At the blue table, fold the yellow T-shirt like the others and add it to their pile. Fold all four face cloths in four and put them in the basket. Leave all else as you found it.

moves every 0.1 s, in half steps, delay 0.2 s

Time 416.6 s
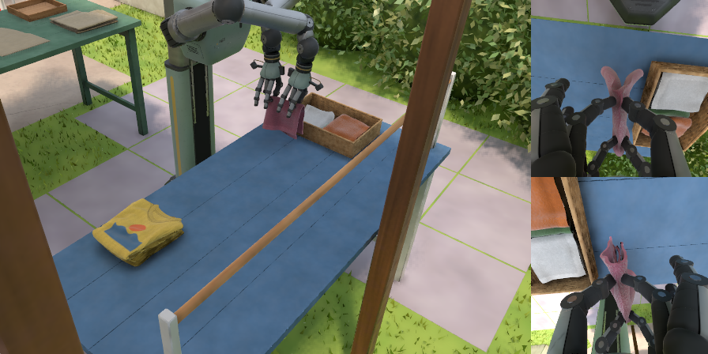C538 R535739667488599503439495421005t500487643i523577645m500509644r477578645e473644653 L514738682507599489562505579005t500511643i523423645m500488646r477422645e548646749

R497488502501510502500 L500490507501510502500
R497486502501512502500 L502486511502512503500
R495486503502514503500e500488510 L505484514502512503500
R495484506502516503500e500480514 L505484518502514503500
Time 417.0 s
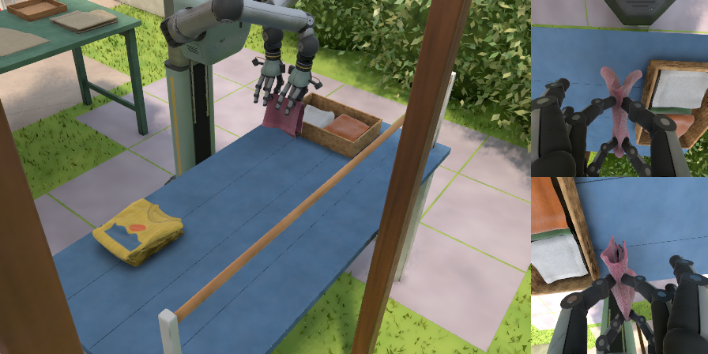C538 R535737667487599505434495425004t500487643i523577645m500509644r477578645e473643653 L514736683504599489567505574005t500511643i523423645m500488646r477422645e549645752

R495482511501516504500 L505482521502518503500
R495482513502518506500 L507480524502520506500
R496482515503522505500e500490510 L510482529502522506500
R494482519503524505500e497484514 L511484534502522506500
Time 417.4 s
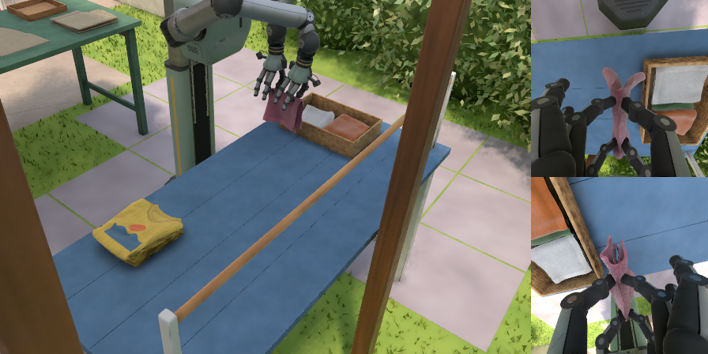C538 R534733669485598508425494434004t500487643i523577645m500509644r477578645e473640655 L516731687499600491576507565005t500510643i523423645m500488646r477422645e552643757

R493482525502524506500e500488510 L509484538502524506500t500491497
R492484527502524506500e505496507 L508484540502524506500
R493488529502524506500e503494508 L511486541502524506500
R492490530503524508500e501490512 L511488541503524508500m500517492
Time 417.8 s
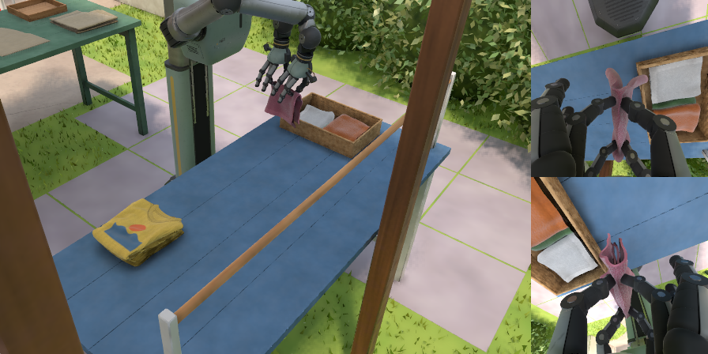C538 R533729674482598513415491449004t500487643i523577645m500508644r477578645e472637657 L518728695494599492586509550004t500510643i523423645m500488646r477422645e556641765

R491488533500524507500 L512488543503524508500m500518492
R492490535500522507500 L512492543502522506500
R492494535502522506500 L512494543502524506500
R491496533501524509500e501500502 L512496543501524509500
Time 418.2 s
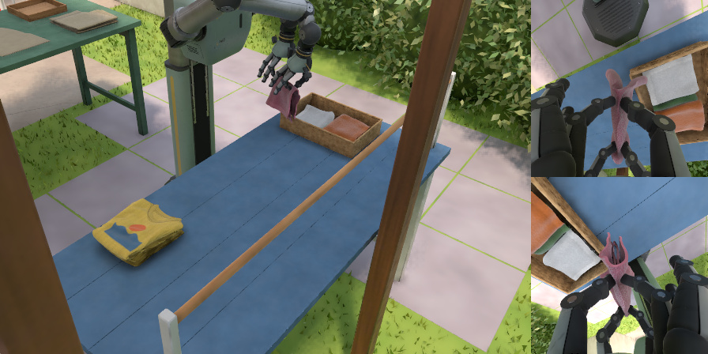C538 R531726681480596517408487464004t500487643i523577645m500508644r477578645e472636659 L521725704487599495593513535004t500510643i523423645m500488646r477422645e561640775

R489496534501524509500e500494507 L511496541501522509500
R491496536500524507500e502498503 L511496544500524507500
R491498536500524507500 L511498541500524507500
R491500536500524507500 L513500540501524509500
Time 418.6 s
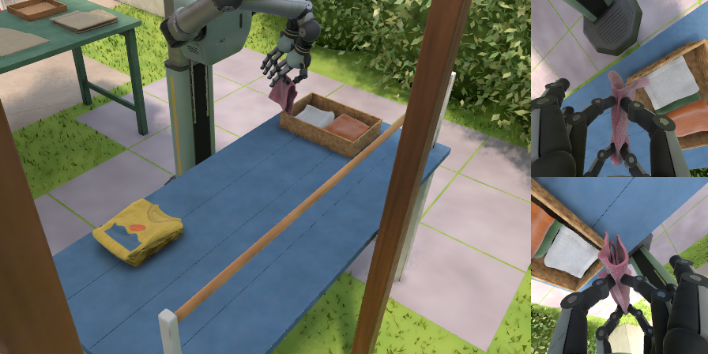C538 R530725688477595521404481481004t500487643i523577645m500508644r477578645e472636659 L524724713481598499597519518004t500510643i523423645m500488646r477422645e564641784

R492502537500522507500 L513502540501522509500
R490502538500522510500e506506501 L513502540498522508500e506500537
R488504540500524510500e503500505 L511502541498524508500
R488504540498524508500t500510496 L510504539498524508500
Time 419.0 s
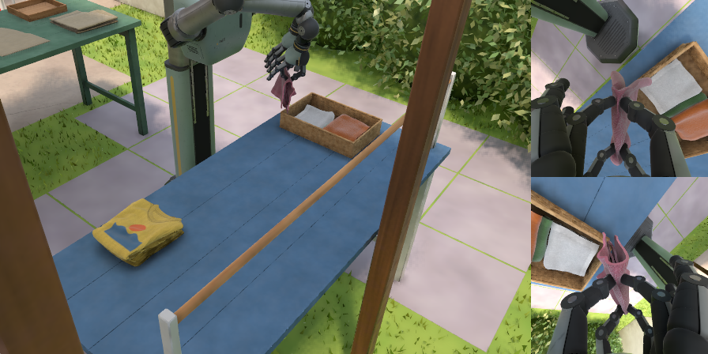C538 R528725696475594525403475498003t500487643i523577645m500508644r477578645e473638658 L527724722475597502597525501004t500509643i523423645m500488646r477422645e566642792

R490506538498524508500 L512506538500524510500
R492508537498522508500 L512508535498522508500t500491497
R490510538498522508500 L512510535498522508500
R488512540498522508500 L510510536498524508500t500491496
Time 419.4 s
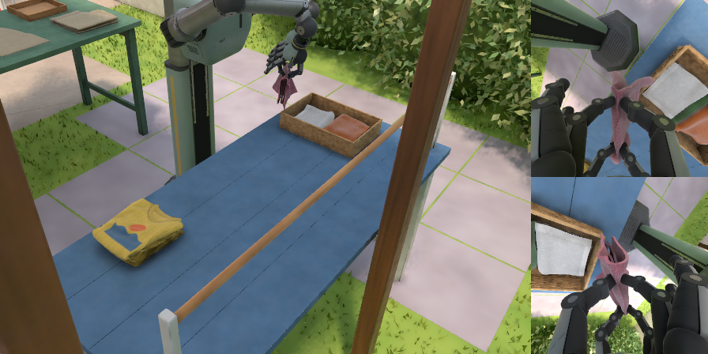C538 R527726705474592529406469516003t500487643i523577645m500508644r477578645e475640658 L530725730469595506593532483004t500509643i523423645m500488646r477422645e568643799

R490512538498522508500 L511512534500524510500m500519491
R491514536498524511500 L512514531498522511500
R489516534498522511500 L509516528497522509500
R488518532497522509500 L508518526497522509500
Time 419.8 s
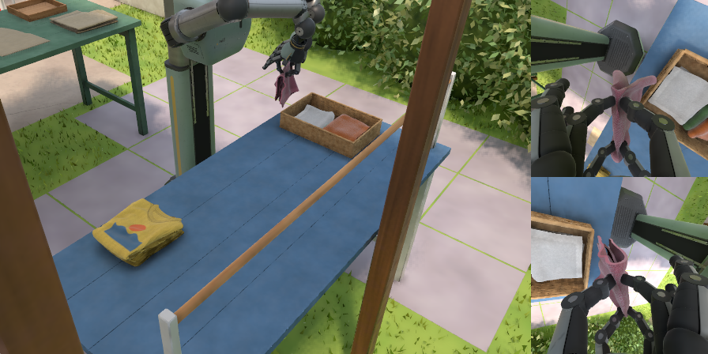C538 R525728713472591532413462532003t500488643i523577645m500508644r477578645e478645656 L533727737463592511586538467003t500509643i523423645m500488646r477422645e569645804

R489518530497520509500 L508518522497520509500
R490518524498520508500 L507518517498518508500
R490518521497518507500 L506518515497516507500
R491516518497514507500 L503518512497516507500e501500497
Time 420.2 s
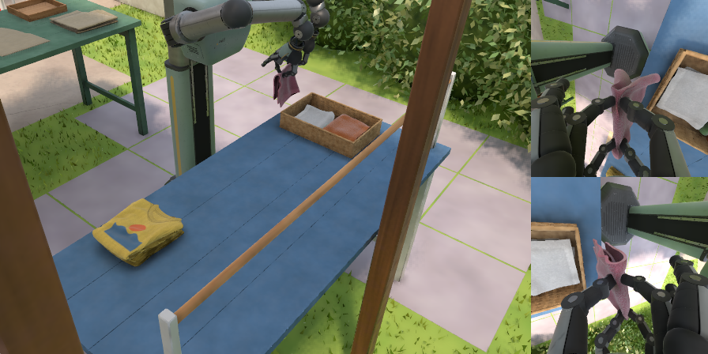C538 R523733720471589535423457547003t500488643i523577645m500508644r477578645e480651655 L535731743458590515576544452003t500509643i523423645m500488646r477422645e570647805

R492514517497512507500 L504516509497514507500
R494514512499512506500 L502514506498512504500
R494514509498510504500 L501514504498510504500
R495512506499508503500 L501510502498508504500
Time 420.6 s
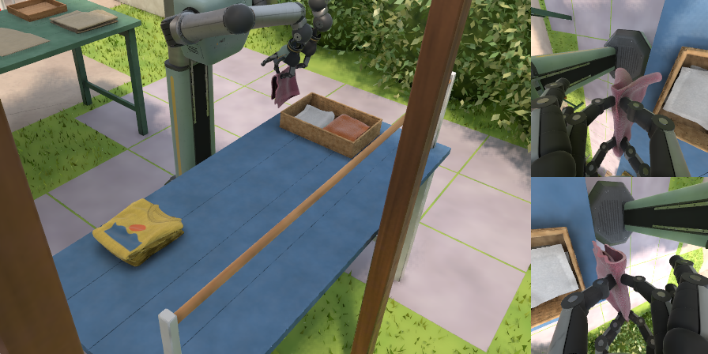C538 R522735723470588536429454554003t500488643i523577645m500508644r477578645e482655655 L536734744456588517570545445003t500508643i523423645m500488646r477422645e570648805

R495510506499506503500 L501508502499506503500
R495506503 L498506501
R497504502498502501500 L498504501500502500500
hold
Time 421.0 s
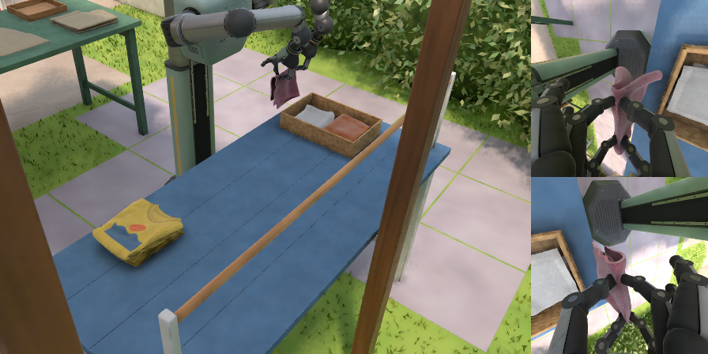C538 R521737724470588536433453557003t500488643i523577645m500508644r477578645e482656654 L536736744455587519566547442003t500508643i523423645m500488646r477422645e571649803

L498502501
hold
hold
hold
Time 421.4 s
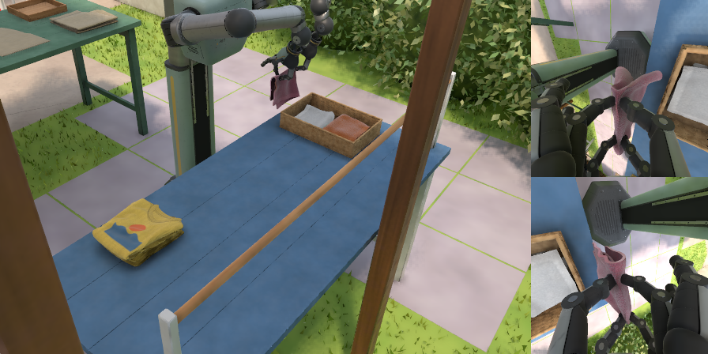C538 R521737724470588536433453558003t500488643i523577645m500508644r477578645e483657654 L537736745455587519566547441003t500508643i523423645m500488646r477422645e571649803

hold
hold
R497500499 L497500499
hold
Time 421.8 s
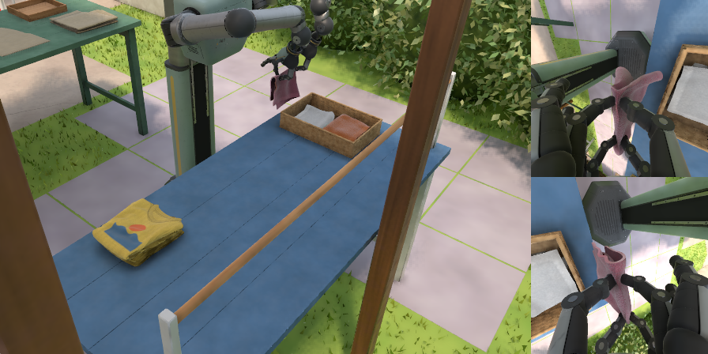C538 R521737724470588536433453558003t500488643i523577645m500508644r477578645e483657654 L536736744455587519566547441003t500508643i523423645m500488646r477422645e571649803

R497502499
R497502499
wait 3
L497502499
R498504501 L497504499
R498506501 L498508501
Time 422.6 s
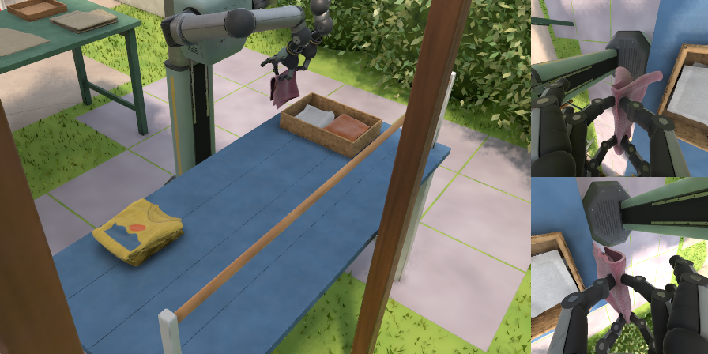C538 R521737724470588536433453558003t500488643i523577645m500508644r477578645e482657654 L536736744455587519566547441003t500508643i523423645m500488646r477422645e571649803

R498510501 L498510501
R497512499501498497500 L498512501
R497514499 L498514501
R498516501 L498516501499498498500
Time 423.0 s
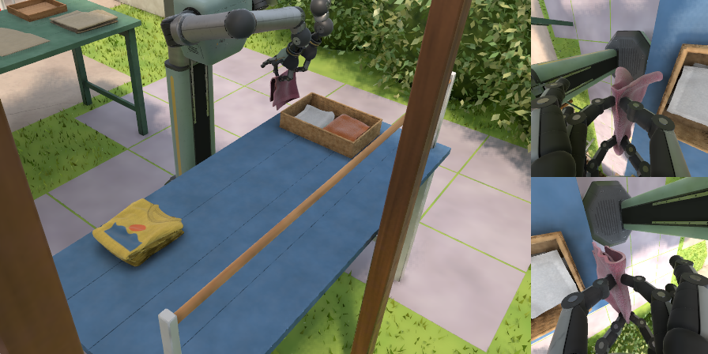C538 R521739724470588536433454558003t500488643i523577645m500508644r477578645e483657654 L536738744455587519566547441003t500508643i523423645m500488646r477422645e571650803

R498520501499498498500 L498518501
R498522501 L498520501501500497500
R498522501499498498500 L498522501501500497500
R502524499501498497500 L498524501
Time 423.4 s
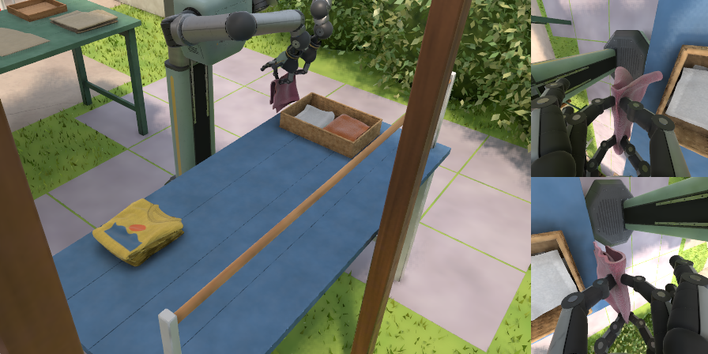C538 R521743724470589535431454557003t500488643i523577645m500508644r477578645e484659654 L537741744456588519567546442003t500508643i523423645m500488646r477422645e572652802

R502526499501496497500 L500526500498498497500
R505530497501496497500e507504507 L505530497499498496500
R510530493499496496500e508504509 L510530493501498497500
R516530489 L516530489499498496500
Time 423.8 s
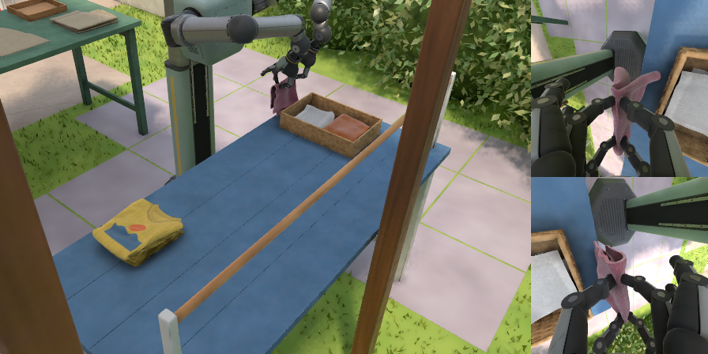C538 R522748724471589535429455555003t500488643i523577645m500508644r477578645e485661654 L537747744458589518569544443003t500509643i523423645m500488646r477422645e573654801

R520530486501496497500 L520530486
R521524485 L521526485499500496500
R521520485498498497500 L521520485
R523518484 L523518484501498497500
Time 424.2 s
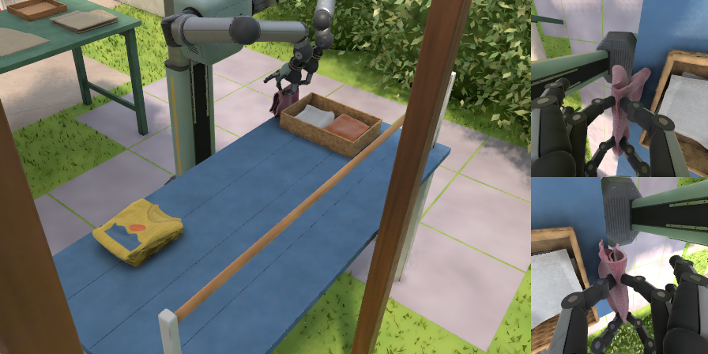C538 R526754721472590534427457553003t500488643i523577645m500508644r477578645e487663656 L542753741460590517570543443003t500509643i523423645m500488646r477422645e574657797

R525516480 L524516481499498498500e497502475
R527514479499500498500 L527514479498500497500
R527512479 L529512478
R525510480498500497500 L527512479498500497500
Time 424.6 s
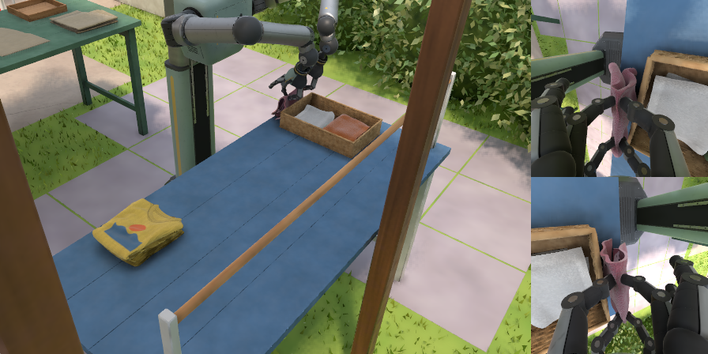C538 R532758716473590533426458553003t500488643i523577645m500508644r477578645e489664659 L548756737461591517571541443003t500509643i523423645m500488646r477422645e574657793

R527508479497500495500 L527510479498500497500
R527508479497500495500m500487494 L525506480497500495500
R527506479495500493500 L525506480495500493500
R527506479494500492500 L528508481494500492500
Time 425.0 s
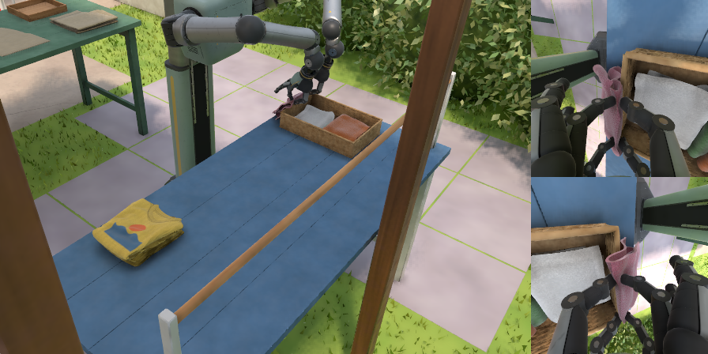C538 R538760712475592531425461554003t500488643i523577645m500508644r477578645e491664661 L554758732463592515572539443003t500509643i523423645m500488646r477422645e573658789

R527506479494500492500 L528508481494500492500
R525508480494502492500 L525508480494500492500
R525508480494502492500 L527508479494498492500
R527510479494500492500 L527510479494498492500
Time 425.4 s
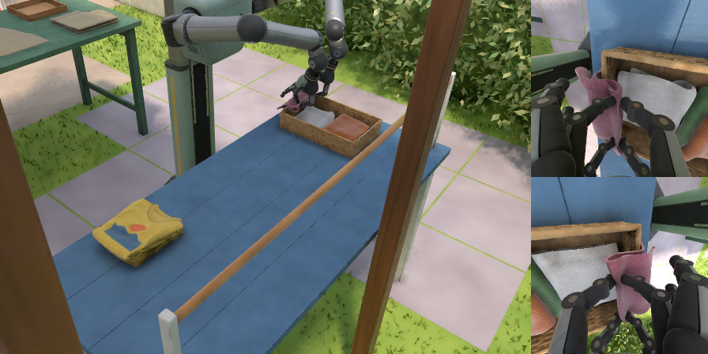C538 R545761707480594528423467555003t500487643i523577645m500508644r477578645e492664663 L560760727468594512574533442003t500509643i523423645m500488646r477422645e573659787

R527510479494500492500 L527510479494500492500
R526510482494500492500 L525512480494500492500
R524512481495500493500m500487494 L524512481494500492500
R522514482495502493500 L522514482494500492500
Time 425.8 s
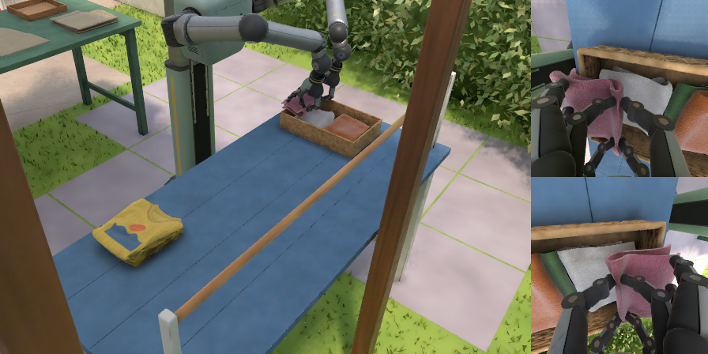C538 R552763702486596523422475557003t500487643i523577645m500508644r477578645e493665665 L567762722474596507577525441003t500509643i523423645m500489646r477422645e573660784

R523516484495502493500 L521516485495500493500e498504487
R519516485495500493500 L519516485495500493500e498504487
R517514486495500493500 L519514485494500495500
R515512487495500493500 L515514487494500495500m500518492
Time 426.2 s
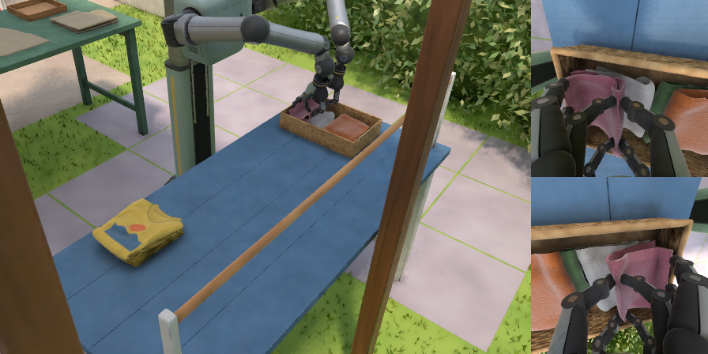C538 R556767698490597520421480558003t500487644i523577645m500508644r477578645e495666666 L572765718478598504578520440003t500509643i523423645m500489646r477422645e573661782

R515512490495500493500 L515512490495498493500e503514498
R513512491497500495500 L512512492497500495500e505520497
R510510490497500495500 L512510492497500495500e505520497
R509508492 L509508492
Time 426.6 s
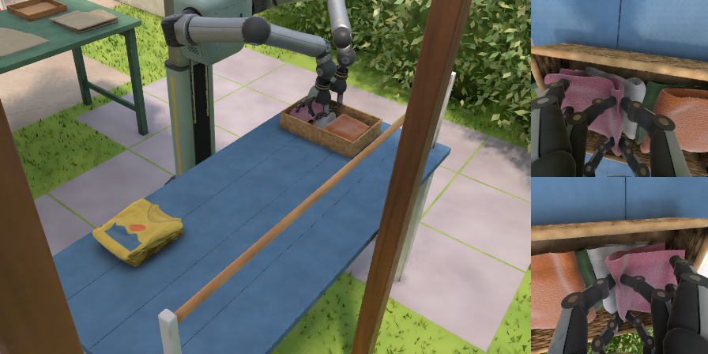C538 R560769696494598518420484558003t500487644i523577645m500508644r477578645e496668667 L575768716481598501578516440003t500510643i523423645m500489646r477422645e574664782

R505508494498502497500 L505508494498500497500
R505508497 L504506495498500497500
R503506498498500497500 L505506497
R502504499 L503504498499500498500
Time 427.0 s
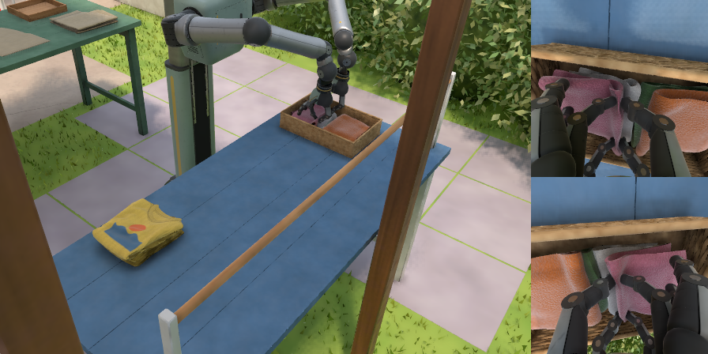C538 R562770694496599516421487559003t500487644i523577645m500508644r477578645e496669667 L577769715483599499579513440003t500510644i523423645m500489646r477422645e574665781

L499502498499500498500
R499500498
hold
L500502500
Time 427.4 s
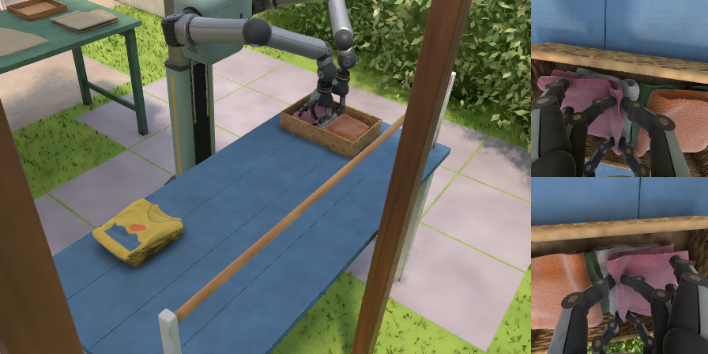C538 R562771694497599516420488559003t500487644i523577645m500508644r477578645e496669667 L578769714484599499579512440003t500510644i523423645m500489646r477422645e574666781

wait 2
R500500500 L500500500m500517492
R502500499t500510496 L502500499t500491496i500499500m500516493
R503502498t500507498i500507497m500491497r500506497 L502500496t500494498i500493497m500512495r500494497
R502502496t500501500i500517491m500501501r500514492 Lt500501500i500486493m500504499r500486492
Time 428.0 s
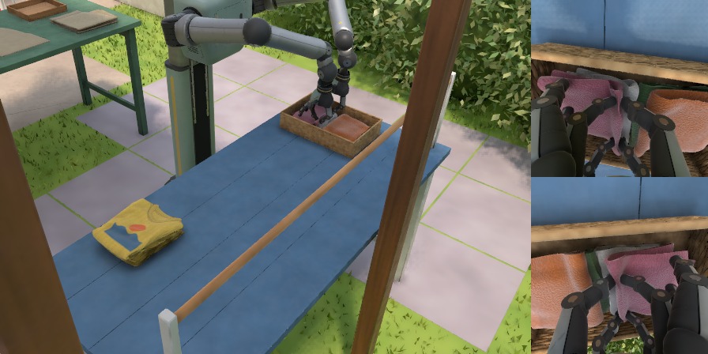C538 R563771694497599516420488559003t500487644i523577645m500508644r477578645e496669668 L578769714484599499579512440003t500510644i523422645m500489646r477422645e574666781

R501500497t500495501i500523486m500508502r500519489 L502502499t500507501i500483490m500496501r500477485
R502500499t500496501i500518487m500507502r500515490 L502502499t500505501i500487491m500498501
R502500499t500494501i500510492m500509502r500511492 L502500499t500507500i500487490m500494500
R502500499t500497500i500505496m500504501r500508494 L503500498t500504500m500497500r500495495
